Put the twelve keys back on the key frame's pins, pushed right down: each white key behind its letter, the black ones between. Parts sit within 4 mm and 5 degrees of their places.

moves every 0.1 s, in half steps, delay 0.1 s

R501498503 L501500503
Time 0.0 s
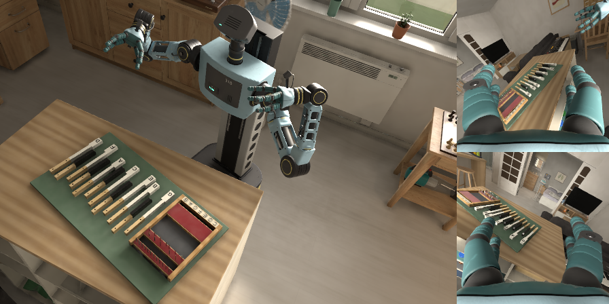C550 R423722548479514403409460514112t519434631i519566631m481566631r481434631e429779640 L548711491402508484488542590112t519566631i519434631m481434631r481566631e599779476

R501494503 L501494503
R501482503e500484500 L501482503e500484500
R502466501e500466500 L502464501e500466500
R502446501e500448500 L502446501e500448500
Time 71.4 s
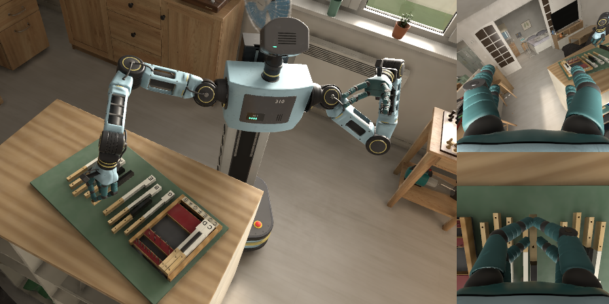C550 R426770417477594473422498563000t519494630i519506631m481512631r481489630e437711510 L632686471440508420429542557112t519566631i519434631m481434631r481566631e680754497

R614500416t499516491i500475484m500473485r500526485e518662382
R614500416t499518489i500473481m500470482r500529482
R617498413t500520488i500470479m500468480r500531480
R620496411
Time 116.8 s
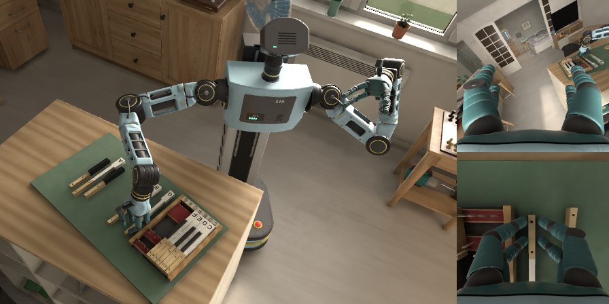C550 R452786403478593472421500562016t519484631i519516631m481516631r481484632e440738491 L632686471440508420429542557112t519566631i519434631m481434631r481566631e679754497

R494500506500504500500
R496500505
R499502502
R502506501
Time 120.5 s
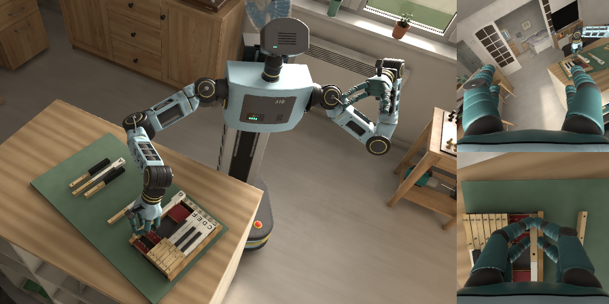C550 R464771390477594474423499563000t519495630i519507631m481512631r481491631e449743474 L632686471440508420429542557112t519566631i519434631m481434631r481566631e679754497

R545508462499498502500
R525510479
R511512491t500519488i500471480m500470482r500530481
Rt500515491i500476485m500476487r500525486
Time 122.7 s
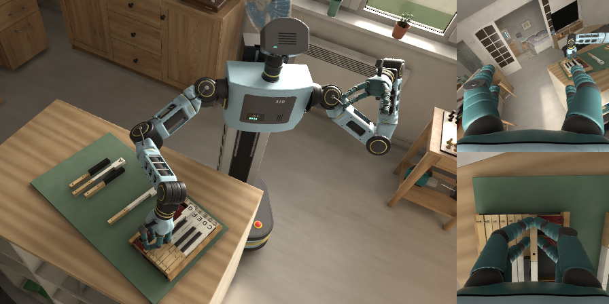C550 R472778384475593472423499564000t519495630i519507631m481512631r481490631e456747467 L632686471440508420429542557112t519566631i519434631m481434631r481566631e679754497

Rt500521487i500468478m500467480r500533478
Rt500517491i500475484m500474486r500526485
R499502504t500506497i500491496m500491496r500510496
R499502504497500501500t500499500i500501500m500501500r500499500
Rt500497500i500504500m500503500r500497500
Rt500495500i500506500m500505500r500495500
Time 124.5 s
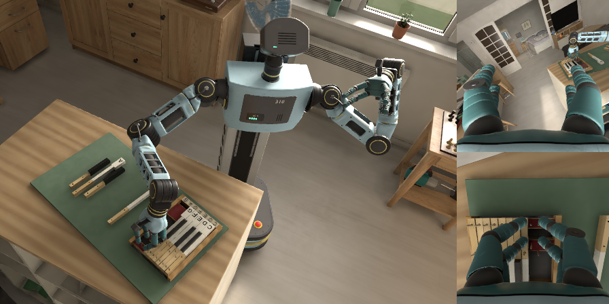C550 R467778385478593472422500563016t519484631i519516631m481517631r481483631e454746470 L632686471440508420429542557112t519566631i519434631m481434631r481566631e679754497

hold
hold
R496484507494498505500
R489466515488500511500
R470458535478500516500e460488548
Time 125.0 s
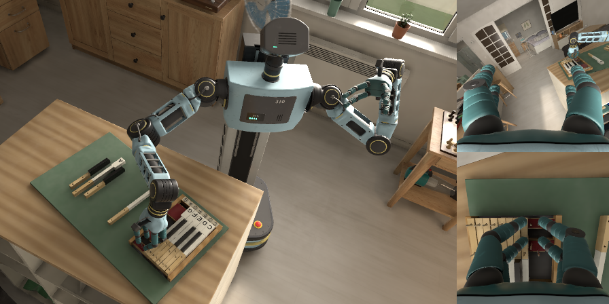C550 R467778385477593471422500563016t519484631i519516631m481516631r481484631e454746470 L632686471440508420429542557112t519566631i519434631m481434631r481566631e679754497

R449460557472500523500e440476580
R425474579467500525500
R408484595466500527500
R401492603475500521500
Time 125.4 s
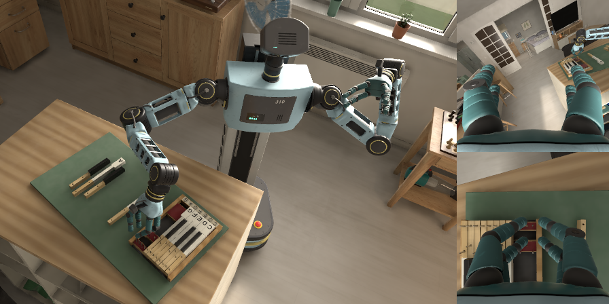C550 R459772393466584458422501563016t519484631i519516631m481516631r481484631e445743481 L632686471440508420429542557112t519566631i519434631m481434631r481566631e679754497

R398496606
R397496604497498503500
R391498602505498497500
R387500601516500488500
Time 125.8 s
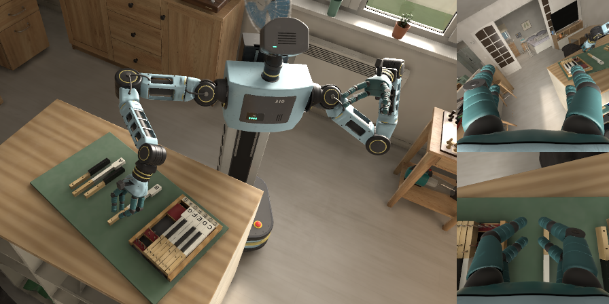C550 R442771409460577450422500562016t519484631i519516631m481516631r481484631e436721504 L632686472440508420429542557112t519566631i519434631m481434631r481566631e679754497

R383500600525502481500e524418583
R384506596529502475500
R391516590529500473500
R405526577526500477500
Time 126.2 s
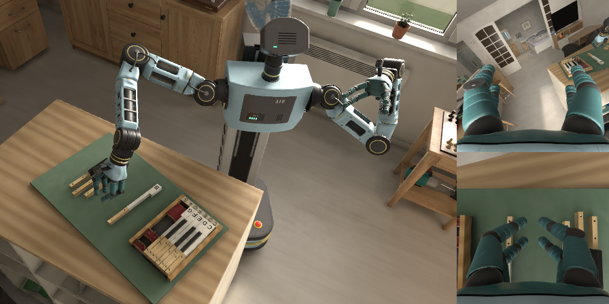C550 R425772424468586460422500563016t519484631i519516631m481516631r481484631e440705519 L632686471440508420429542557112t519566631i519434631m481434631r481566631e679754497

R424534564522500482500
R445532548516500488500
R462528534511500493500
R478522523
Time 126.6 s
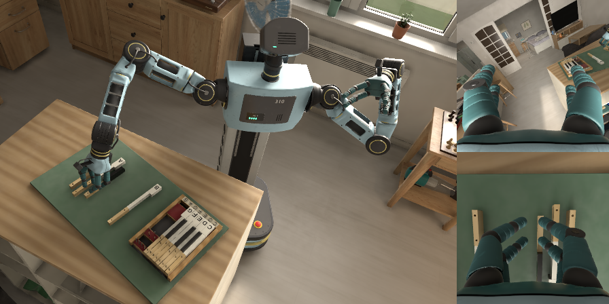C550 R413778434477593470422501562016t519484631i519516631m481516631r481484631e441704522 L632686471440508420429542557112t519566631i519434631m481434631r481566631e679754497

R490516512
R496510505
hold
hold
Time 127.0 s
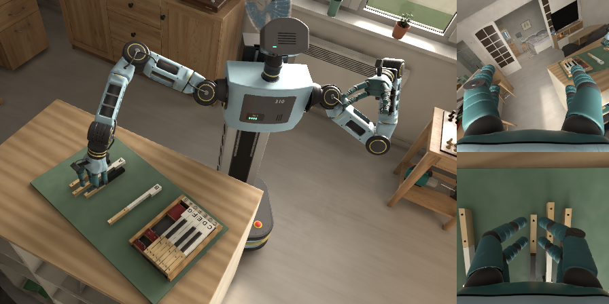C550 R411780436478593472422501562016t519484631i519516631m481516631r481484631e440704522 L632686471440508420429542557112t519566631i519434631m481434631r481566631e679754497

R501500503
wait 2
R501510503500502500500
R499522504500504500500
R499530504
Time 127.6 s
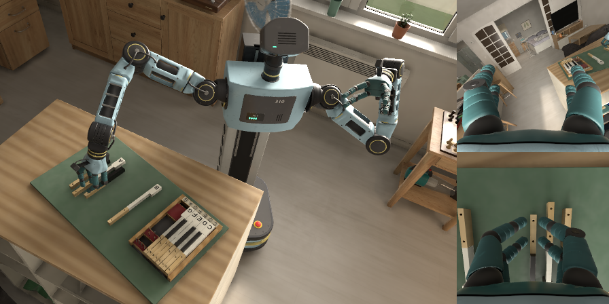C550 R411781436478593472422500562016t519484631i519516631m481516631r481484631e440704522 L632686471440508420429542557112t519566631i519434631m481434631r481566631e679754497

R499530502
R499526502
R501522503
R501514503
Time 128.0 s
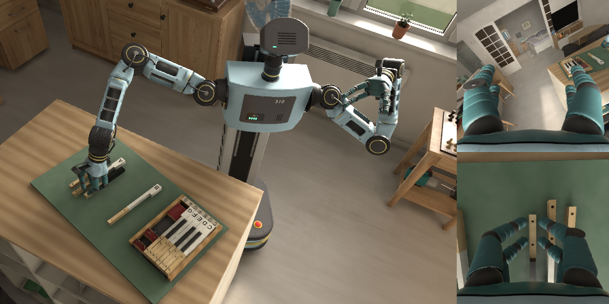C550 R411785436477593472423500564016t519484631i519516631m481516631r481484631e440705520 L632686471440508420429542557112t519566631i519434631m481434631r481566631e679754497

R501508503
hold
hold
hold
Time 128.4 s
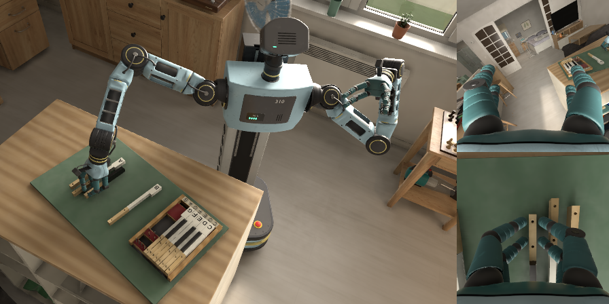C550 R411788436477593472423500564016t519484631i519516631m481516631r481484631e439706520 L632686471440508420429542557112t519566631i519434631m481434631r481566631e679754497

Rt500504500i500494500m500495500r500504500
R501500503
Rt500504500i500494500m500495500r500505500
Rt500504500i500494500m500498500r500505500
Rt500504501i500494500m500500499r500499500
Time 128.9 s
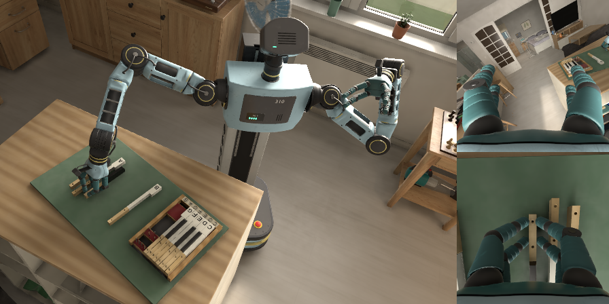C550 R411788436477593472423500564007t519487631i519511631m481513631r481486631e439706520 L632686471440508420429542557112t519566631i519434631m481434631r481566631e679754497

R499500502t500504501i500494500m500500499r500499500
Rt500505500
Rt500504498i500494497m500494498r500508497
Rt500512493i500482489m500481491r500521490
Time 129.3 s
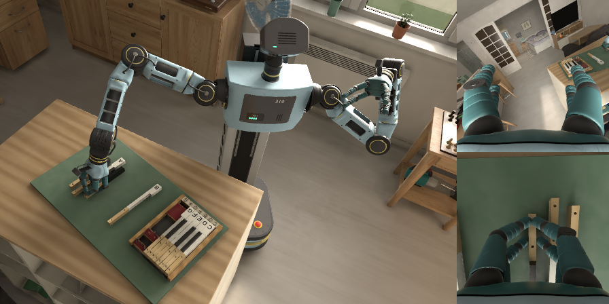C550 R411788436477593472423500564000t519492632i519506632m481513631r481485632e439706520 L632686472440508420429542557112t519566631i519434631m481434631r481566631e679754497

Rt500519488i500471480m500471483r500532482
Rm500471483
R502498501t500519488i500470479m500470482r500531481
R502492501t500518490i500472481m500472484r500529483
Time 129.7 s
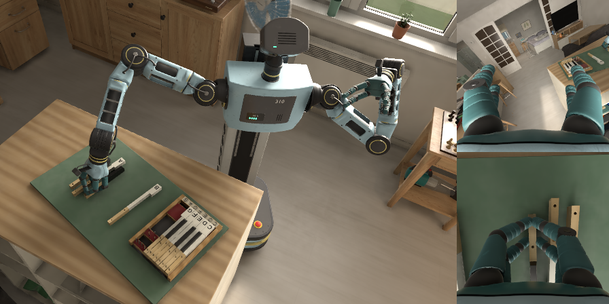C550 R410788436477593472423500564000t519493630i519505631m481511630r481488631e439706520 L632686472440508420429542557112t519566631i519434631m481434631r481566631e679754497

R502480501t500514493i500477486m500478489r500524488
R499456502
R502432501
R513410492
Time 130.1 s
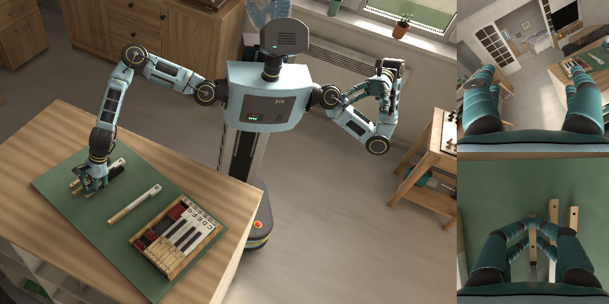C550 R411786436477593472423500564000t519493630i519505631m481511630r481488631e440705520 L631686471440508420429542557112t519566631i519434631m481434631r481566631e680754497

R530404478
R556424455502500501500t500516491i500474483m500475486r500527485
R576454436t500518489i500472480m500472483r500530482e486526458
R594480420t499520487i500469477m500469480r500532479e479546439
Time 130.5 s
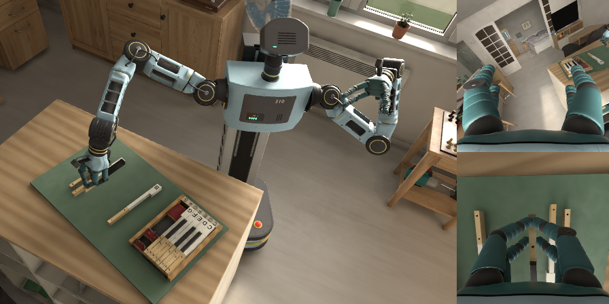C550 R414772433477593472423500564000t519493630i519505631m481511630r481488631e441703521 L632686472440508420429542557112t519566631i519434631m481434631r481566631e679754497

R600494414t499520488
R603498411500498500500
R604500413t500515492i500475484m500476487r500525487
R604500413t500514493i500477486m500478488r500523488
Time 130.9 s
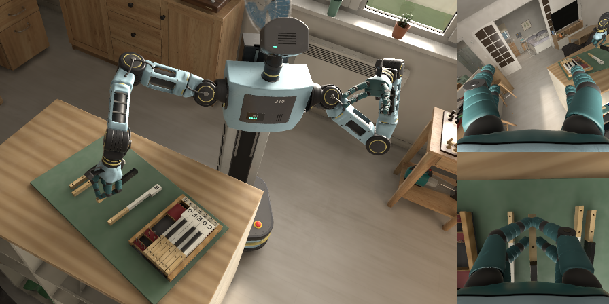C550 R427770422477594473423499564000t518493630i519505631m481511630r481489631e437711511 L632686471440508420429542557112t519566631i519434631m481434631r481566631e679754497

R602500414t500516492i500474483m500474486r500526486
R602500414t500518490i500471480m500471483r500529482
R604500413t500520488i500469477m500469480r500532480
R607502412499500502500
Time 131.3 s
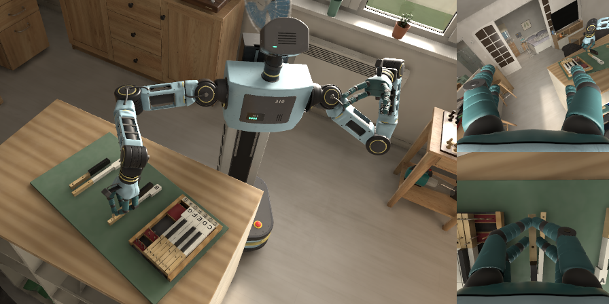C550 R445770406478594473422499563000t518493630i519505631m481511630r481488631e439735493 L632686471440508420429542557112t519566631i519434631m481434631r481566631e679754497

R606504414
R595504425
R580506437499498502500
R560506454
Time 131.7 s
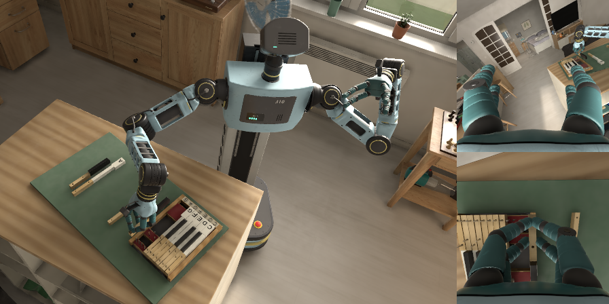C550 R459771394477594474423499563000t518493630i519505631m481511630r481489631e450747475 L632686471440508420429542557112t519566631i519434631m481434631r481566631e680754497

R542506467
R525508481
R511510491t500515492i500475484m500476487r500525486
Rt500514493i500477486m500478488r500523488
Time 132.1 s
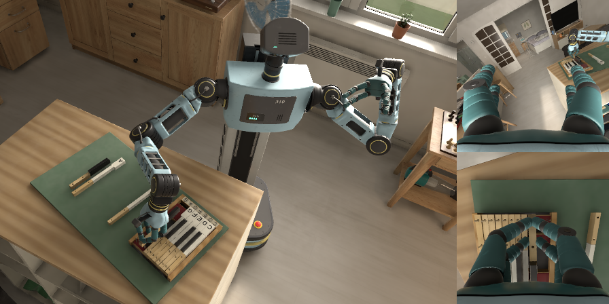C550 R469772386477594474422498563000t518493630i519505631m481511630r481489631e456748467 L632686471440508420429542557112t519566631i519434631m481434631r481566631e680754497

hold
hold
hold
R499502504500502500500
R499506504499504502500
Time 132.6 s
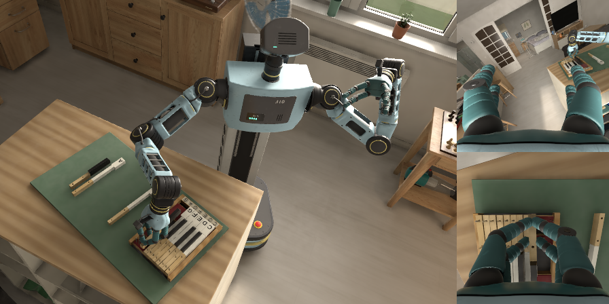C550 R469773385477594474422499563000t518493630i519505631m481511630r481488631e457749467 L632686471440508420429542557112t519566631i519434631m481434631r481566631e679754497

R499510504
R499514504
R499516504
R499516504
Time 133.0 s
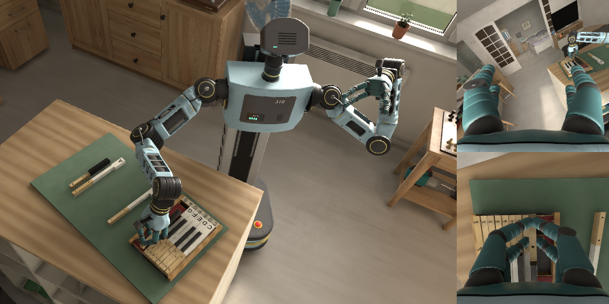C550 R469774386476593474423498564000t518493630i519505631m481511630r481488631e457749468 L632686471440508420429542557112t519566631i519434631m481434631r481566631e679754497

R499516504497500501500
R501514504497500503500
hold
R501504504497500501500t501515493i499475484m499476487r499525487
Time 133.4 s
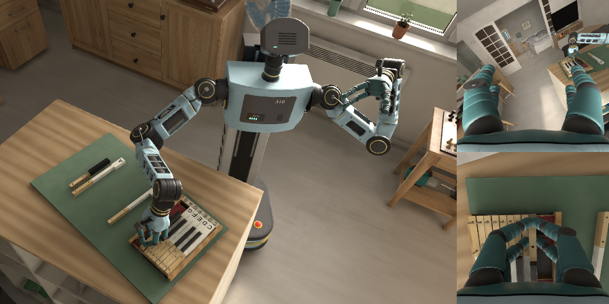C550 R469777386475593473423498564000t518493630i519505631m481511630r481488631e456750469 L632686471440508420429542557112t519566631i519434631m481434631r481566631e679754497

R499502504t501514493i499477485m499477487r499524487
Ri499477485r499524487
Ri499477485m499477488r499524487
hold
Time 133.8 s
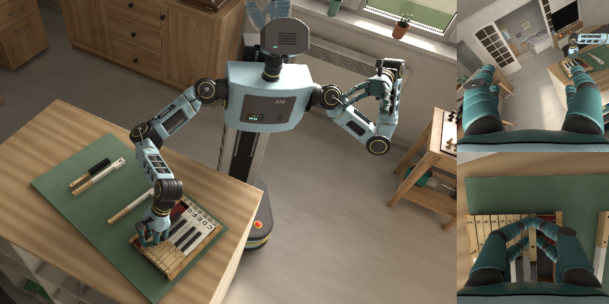C550 R469778386475593472423498564000t519493630i519505631m481511630r481488631e456750469 L632686471440508420429542557112t519566631i519434631m481434631r481566631e679754497

hold
Ri499477485m499477488r499524487
R499500502499500502500t500507497i500488494m500488495r500513495
R499500502497500501500t499500500i500501500m500501500r500501500
R499502502497500503500t500498500i500502500m500502500r500498500
Rt500495500i500504500m500504500r500496500
Rt500494500i500509500m500505500r500494500
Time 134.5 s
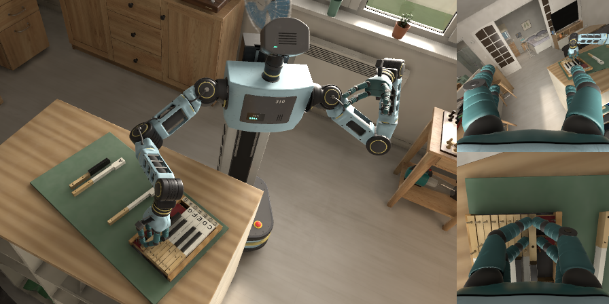C550 R469778386474592471423498564000t519491630i519507631m481513631r481487631e456750470 L632686472440508420429542557112t519566631i519434631m481434631r481566631e679754497

Rt500494500i500509500m500505500r500494500
R499494502m500501500r500493500
R499482502t500498500
R491476503501498498500t500499501r500495501
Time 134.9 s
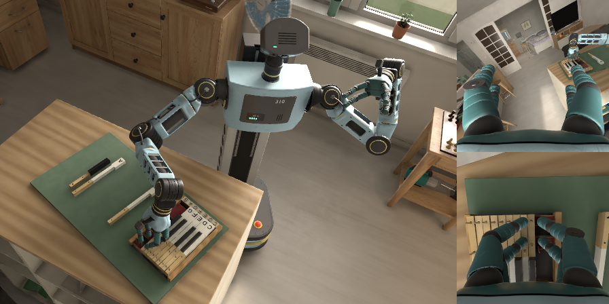C550 R469778386473592471423498564014t519485630i519515631m481517631r481481630e456750470 L632686471440508420429542557112t519566631i519434631m481434631r481566631e679754496

R475482507502496492500t500499501r500502501
R470496509505496491500r500504500
R474512509
R486520506r500503500
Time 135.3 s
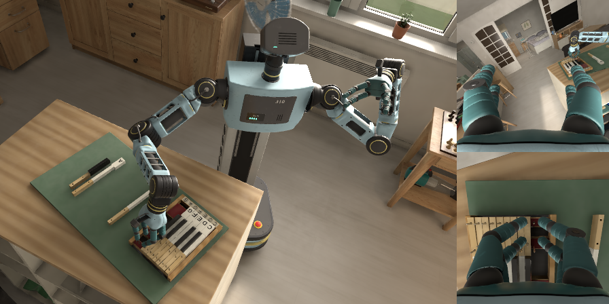C550 R466776387477593472422500563016t519484631i519516631m481516631r481482631e454749470 L632686472440508420429542557112t519566631i519434631m481434631r481566631e679754497

R495520503
R499514502
hold
hold
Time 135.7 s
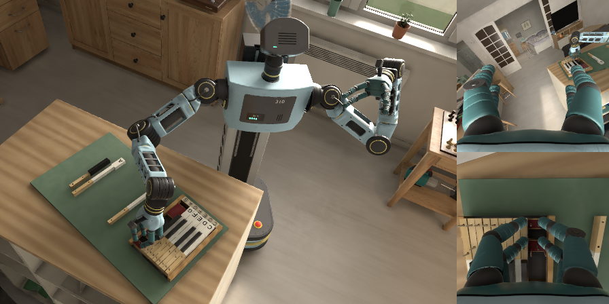C550 R465778387478593472422500563016t519484631i519516631m481516631r481484631e453749472 L632686472440508420429542557112t519566631i519434631m481434631r481566631e679754497

hold
hold
R496486507494500505500
R490470514489500509500r500499501
R470458528480500517500
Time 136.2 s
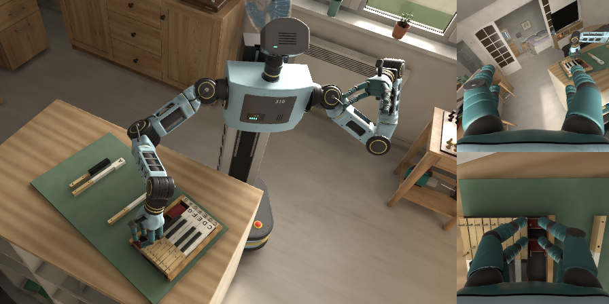C550 R465778387477593471422500563016t519484631i519516631m481516631r481484631e453749472 L632686471440508420429542557112t519566631i519434631m481434631r481566631e679754496

R449458549475500521500
R426470569470500524500
R409484583470500524500
R401492589475500521500r500501499
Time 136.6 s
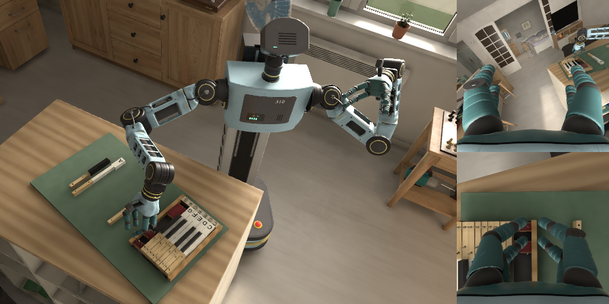C550 R456772394467585459422500563016t519484631i519516631m481516631r481483632e445745482 L632686471440508420429542557112t519566631i519434631m481434631r481566631e679754496

R399494588482498517500
R399496588
R397496589
R391496590506500494500
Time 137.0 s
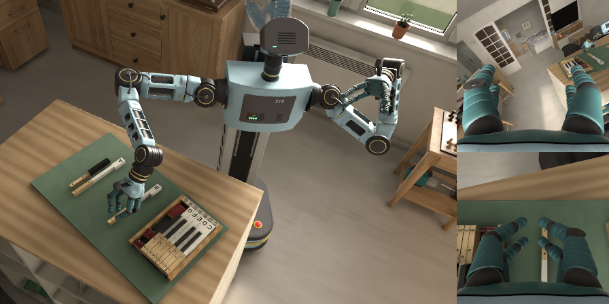C550 R440772407459576450422499562016t519484631i519516631m481516631r481484631e437719504 L632686472440508420429542557112t519566631i519434631m481434631r481566631e679754496

R385496588512502487500e529412576
R382496585520502483500
R384500583525502481500
R387508580527500479500
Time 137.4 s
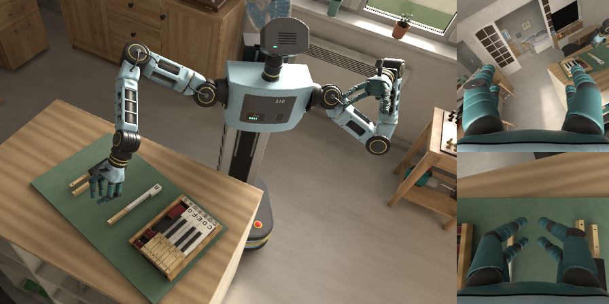C550 R422772421464582455422500563016t519484631i519516631m481516631r481484631e441701516 L632686472440508420429542557112t519566631i519434631m481434631r481566631e679754497

R393518576525500479500
R408528566522500482500
R424534556519500485500
R446532540514500490500
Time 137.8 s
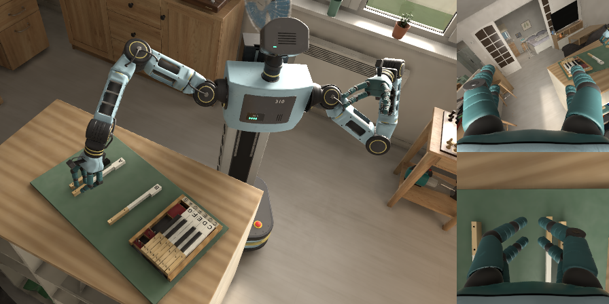C550 R406775432474591467422500563016t519484631i519516631m481516631r481484631e442700520 L632686471440508420429542557112t519566631i519434631m481434631r481566631e679754497

R464528529511500493500
R480520519
R491516510
R498510506
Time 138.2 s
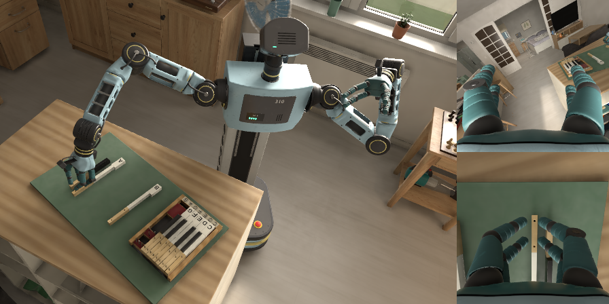C550 R400779437478593472422500562016t519484631i519516631m481516631r481484631e440703519 L631686471440508420429542557112t519566631i519434631m481434631r481566631e679754497

hold
hold
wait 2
R501510503500502500500
R501520503
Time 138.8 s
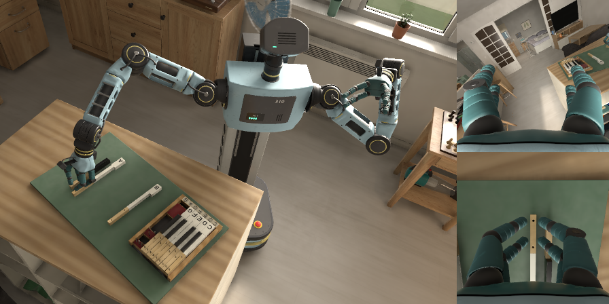C550 R400781437478593472422500562016t519484631i519516631m481516631r481484631e440704519 L632686471440508420429542557112t519566631i519434631m481434631r481566631e680754497

R501528503
R501530503
R502526501
R502522501
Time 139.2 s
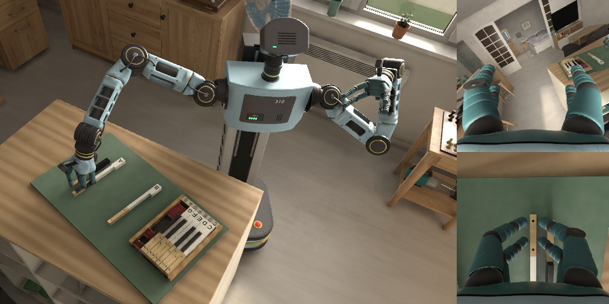C550 R400784437477593473422500563016t519484631i519516631m481516631r481484631e440704518 L632686471440508420429542557112t519566631i519434631m481434631r481566631e680754497

R502514501
hold
hold
hold
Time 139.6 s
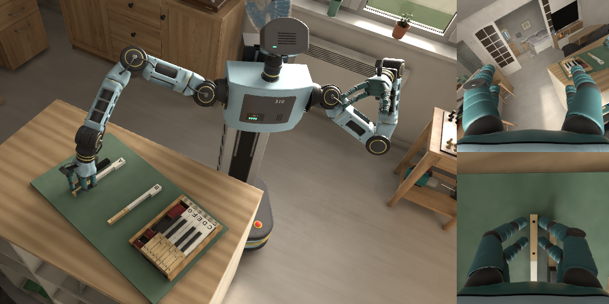C550 R400787437477594473422500563016t519484631i519516631m481516631r481484631e439705517 L632686471440508420429542557112t519566631i519434631m481434631r481566631e680754497

hold
R499500502t500505500i500496500m500496500r500504500
hold
R501502503t500505499i500496500m500496500r500504500
R501500503t500505500i500496500m500496500r500504500
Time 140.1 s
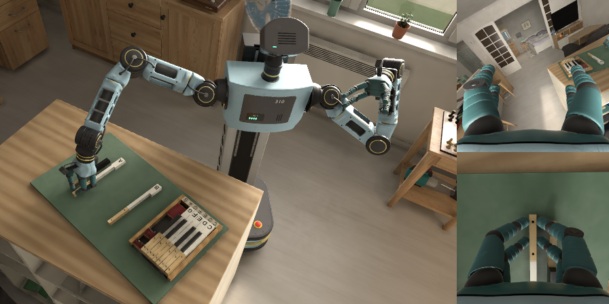C550 R400788437477593473422500563009t519488631i519513631m481514631r481487631e439706517 L632686471440508420429542557112t519566631i519434631m481434631r481566631e679754497

Rt500505500i500496500m500501500r500499500
Rt500504500i500496500
Rt500504500i500496500
Ri500496500
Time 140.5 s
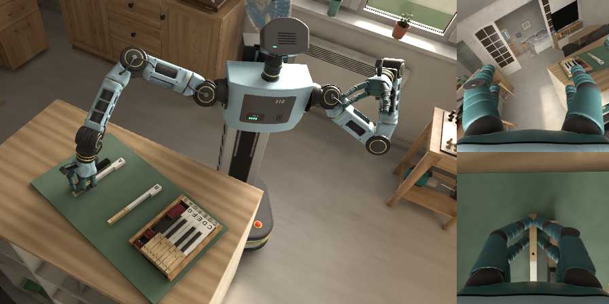C550 R400788437477593473422500563000t519494631i519508631m481514631r481486631e439706517 L632686471440508420429542557112t519566631i519434631m481434631r481566631e679754497

Rt500501500i500499500m500498500r500502500
Rt500508496i500488494m500487495r500513495
Rt500515491i500477486m500476488r500524488
Rt500517490i500474484m500473486r500526486
R501490503t500515492i500477487m500476488r500523488
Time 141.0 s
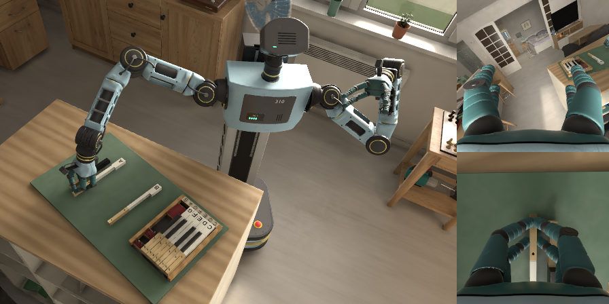C550 R400788437477593473422500563000t519495630i519507630m481512630r481489630e439706517 L632686471440508420429542557112t519566631i519434631m481434631r481566631e679754497

R501478503m500477488
R501452503
R504428499
R518410489
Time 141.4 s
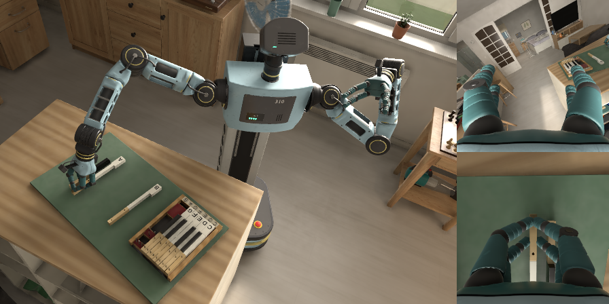C550 R400784437477593472422500563000t519495630i519507630m481512630r481489630e440705518 L631686471440508420429542557112t519566631i519434631m481434631r481566631e680754497

R537406474
R567428452t500516491i500476486m500475487r500524487
R592458434t500518489i500473482m500472484r500527484e494506471
R608482422t500520488i500470480m500470482r500530482
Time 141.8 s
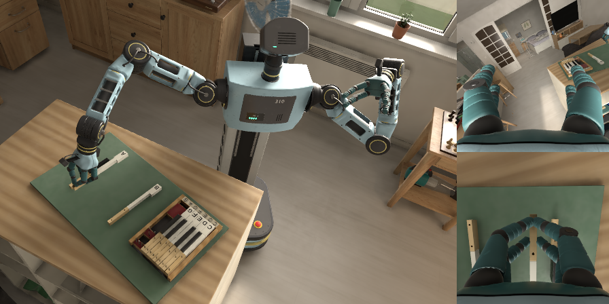C550 R406771432477593472423500563000t519495630i519507630m481512630r481489630e441701519 L632686472440508420429542557112t519566631i519434631m481434631r481566631e680754497

R613494418500500500500t500515492i500477487m500477488r500522488
R616498417
R616498417
R610498423500498500500
